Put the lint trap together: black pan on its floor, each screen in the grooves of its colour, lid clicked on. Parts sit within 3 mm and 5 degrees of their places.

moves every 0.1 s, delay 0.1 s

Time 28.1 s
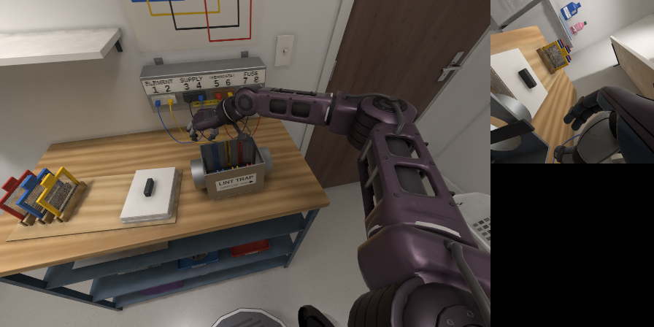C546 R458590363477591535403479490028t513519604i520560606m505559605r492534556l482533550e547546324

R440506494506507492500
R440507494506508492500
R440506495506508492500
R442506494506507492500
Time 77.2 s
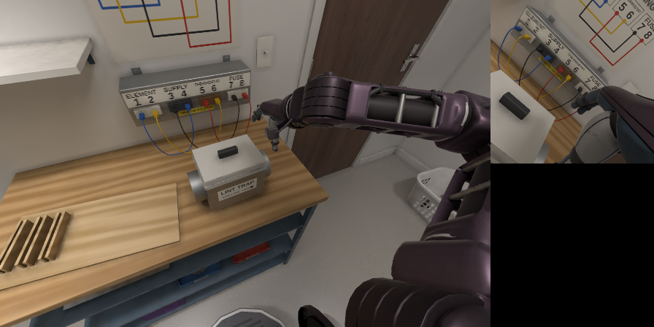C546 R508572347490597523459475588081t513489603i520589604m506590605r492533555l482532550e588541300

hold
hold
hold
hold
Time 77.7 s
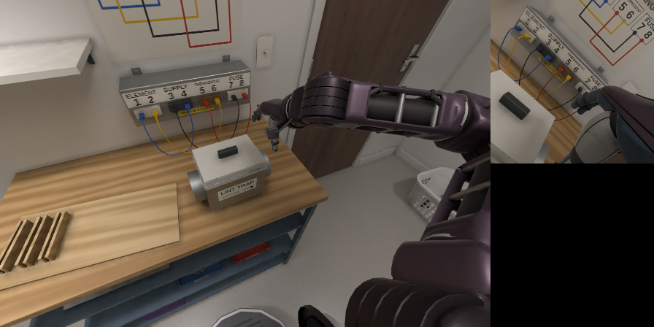C546 R508572347490597523459475588081t513489603i520589604m506590605r492533555l482532550e588541300

done
